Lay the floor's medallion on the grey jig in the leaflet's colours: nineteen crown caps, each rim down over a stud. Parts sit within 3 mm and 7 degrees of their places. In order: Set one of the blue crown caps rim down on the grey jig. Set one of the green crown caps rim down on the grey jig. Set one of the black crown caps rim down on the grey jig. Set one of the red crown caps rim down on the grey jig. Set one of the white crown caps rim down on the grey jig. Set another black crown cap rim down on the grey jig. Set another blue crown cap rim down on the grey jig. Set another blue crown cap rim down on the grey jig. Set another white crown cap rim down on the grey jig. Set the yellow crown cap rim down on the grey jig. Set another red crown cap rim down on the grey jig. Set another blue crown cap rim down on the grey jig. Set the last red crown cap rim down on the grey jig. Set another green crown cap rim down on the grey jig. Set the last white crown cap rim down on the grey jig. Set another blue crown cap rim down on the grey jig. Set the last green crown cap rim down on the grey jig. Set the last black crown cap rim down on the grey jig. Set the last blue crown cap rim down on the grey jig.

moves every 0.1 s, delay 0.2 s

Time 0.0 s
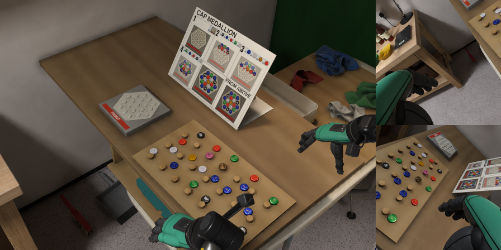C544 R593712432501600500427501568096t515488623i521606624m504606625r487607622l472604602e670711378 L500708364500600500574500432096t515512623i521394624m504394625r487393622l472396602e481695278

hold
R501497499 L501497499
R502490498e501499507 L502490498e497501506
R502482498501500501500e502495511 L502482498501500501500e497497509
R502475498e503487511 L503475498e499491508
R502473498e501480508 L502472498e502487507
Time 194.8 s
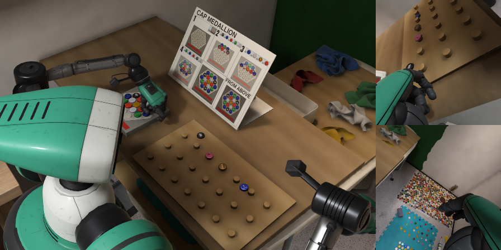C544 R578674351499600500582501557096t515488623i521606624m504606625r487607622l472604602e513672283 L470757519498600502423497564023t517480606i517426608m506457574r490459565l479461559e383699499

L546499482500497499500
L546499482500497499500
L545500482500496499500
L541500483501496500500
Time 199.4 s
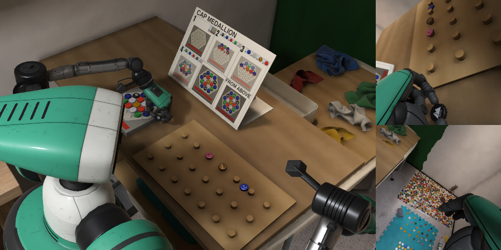C544 R578674350499600500582501557096t515488623i521606624m504606625r487607622l472604602e513672283 L473757518498600502414497552013t517473607i517435608m507456566r490459559l479459554e380698498

L451500520
L459501516
L470502512500500500500e488499492
L483501507
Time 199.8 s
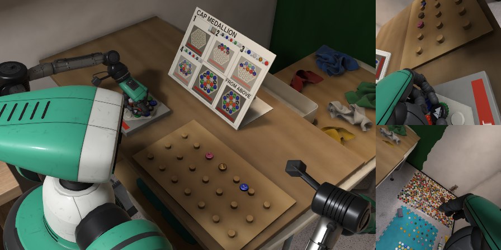C544 R578674351499600500582501557096t515488623i521606624m504606625r487607622l472604602e513672283 L454757525498600502414497552013t517473607i517435608m507456566r490459559l479459554e369694492

L493500503
hold
hold
hold
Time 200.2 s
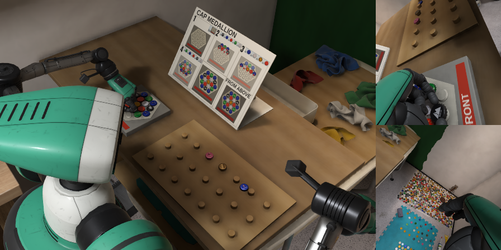C544 R578674351499600500582501557096t515488623i521606624m504606625r487607622l472604602e513672283 L443757529498600502414498552013t517473607i517435608m507456566r490459559l479459554e366693489

L500503500
L500506500
L500505500
hold
hold
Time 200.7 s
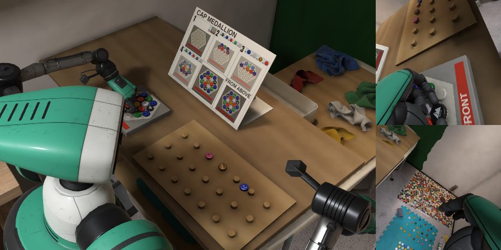C544 R578674350499600500582501557096t515488623i521606624m504606625r487607622l472604602e513672283 L443758529498600501414497552013t517473607i517435608m507456566r490459559l479459554e366693489

Li501503498
L500499500t500499500i500501500
Lt500501500i500499500
L500498500t500502500
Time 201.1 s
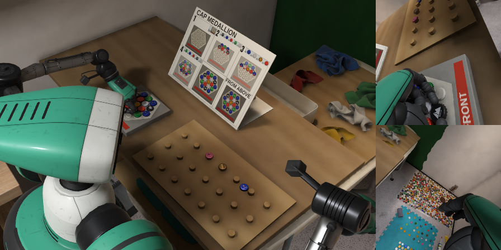C544 R578674350499600500582501557096t515488623i521606624m504606625r487607622l472604602e513672283 L443759529498600501414497552013t517473607i518435608m507456566r490459559l479459554e366693489

L500495500t499504500i499495500m500500502r500500501l500500501
L501493499t499507499i499492499m500501505r500501503l500500502
L505494496500499500500t499505500m500501505r500502503
L511497491500498500500t500502500m500500505r500501503l500500502
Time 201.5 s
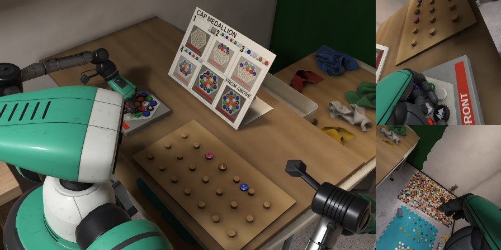C544 R578674351499600500582501557096t515488623i521606624m504606625r487607622l472604602e513672283 L443758529498600502414498552017t517476607i517432608m507456567r490459560l478459554e366693489

L520499484500496500500
L527500478500494500500r500500502l500500502
L535500472500492500500m500500501r500500502
L540499468500491500500
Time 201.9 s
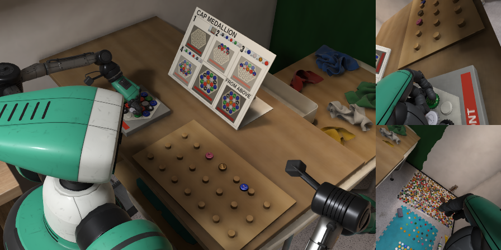C544 R578674351499600500582501557096t515488623i521606624m504606625r487607622l472604602e513672283 L449757525498600501412497548023t517480607i516427607m507456573r490460563l478459557e366693489

L542499466500491500500r500499502l500501501
L542499465500491500500
L542500466500491500500l501501501
L542500466500491499500
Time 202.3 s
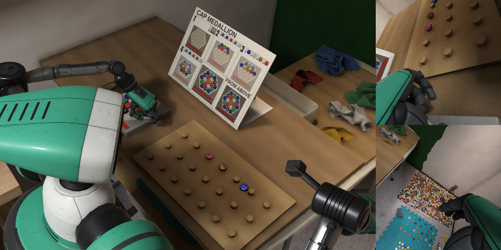C544 R578674350499600500582501557096t515488623i521606624m504606625r487607622l472604602e513672283 L465757512497600501407497537023t517480607i516427607m507456574r490460566l478460559e369694491

L542499466500491499500
L541499466500490499500
L542499466500490500500e533506515
L542500466500491500500e538508514
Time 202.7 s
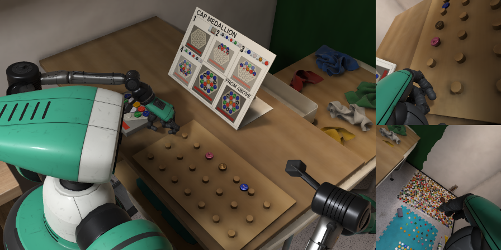C544 R578674351499600500582501557096t515488623i521606624m504606625r487607622l472604602e513672283 L480757500497600501404497527023t517480607i516427607m507456574r490460567l479461559e377697496

L543499466500491500500e543509513
L541501465500490500500e543510511
L542499467500490499500
L542499466500491499500
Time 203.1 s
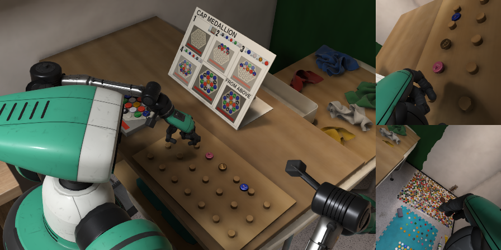C544 R578674350499600500582501557096t515488623i521606624m504606625r487607622l472604602e513672282 L499757484497600500401497512023t517480607i516427607m507456574r490460567l479461559e392701502

L542500466500491500500
L541500466500491500500
L542499466500490499500
L542499466500490499500e555505488
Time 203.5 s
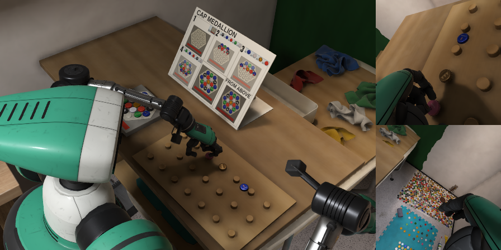C544 R578674351500600500582501557096t515488623i521606624m504606625r487607622l472604602e513672283 L514757472497600500400497501023t517480607i516427607m507456574r490460567l479461559e413705504

L542500466500491500500e555503484
L541500467501491500500e553502480
L537500469501492499500
L532500474500493499500
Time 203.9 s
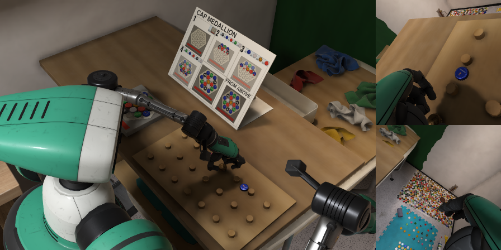C544 R578674351500600500582501557096t515488623i521606624m504606625r487607622l472604602e513672282 L532757458497600499401497488023t517480607i516427607m507456574r490460567l479461559e435707500

L524505481500495499500
L516509487500496500500
L507508493
L502503498
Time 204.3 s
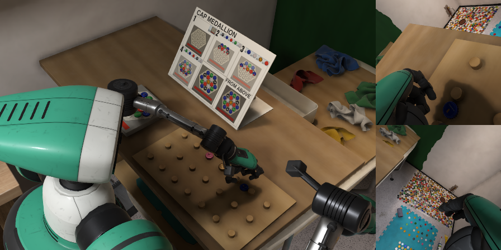C544 R578674350499600500582501557096t515488623i521606624m504606625r487607622l472604602e513672283 L546758447497600499403497478023t517480607i516427607m507456574r490460567l479461559e452709491

hold
hold
hold
L500507499
L500514499
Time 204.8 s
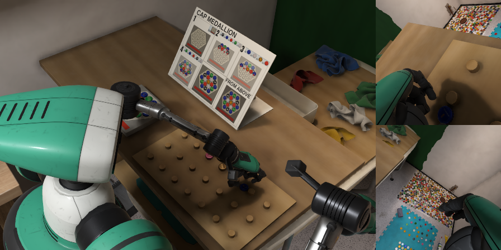C544 R578674350499600500582501557096t515488623i521606624m504606625r487607622l472604602e513672283 L547760446497600499403497476023t517480607i516427607m507456574r490460567l479461559e454710489

L500514499
L500508500
L500503500
hold
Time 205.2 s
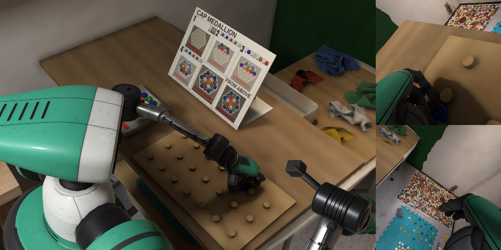C544 R578674351499600500582501557096t515488623i521606624m504606625r487607622l472604602e513672282 L547764446497600499403497477023t517480607i516427607m507456574r490460567l479461559e454712489

hold
Lt500495500i500505501
hold
Li500505500
Lt501498499i501505500
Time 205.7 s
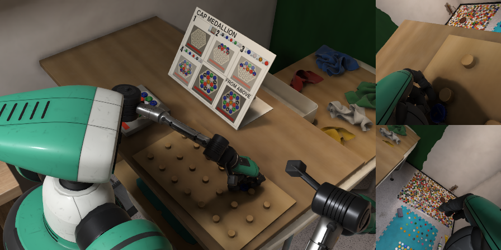C544 R578674350499600500582501557096t515488623i521606624m504606625r487607622l472604602e513672282 L547764446497600499403497476022t517479607i517428607m507456574r490460567l479461559e454712488

Li501505500
Lt500498500i500505501
Lt500497500i500505500
Lt500499499i500501499r500500499
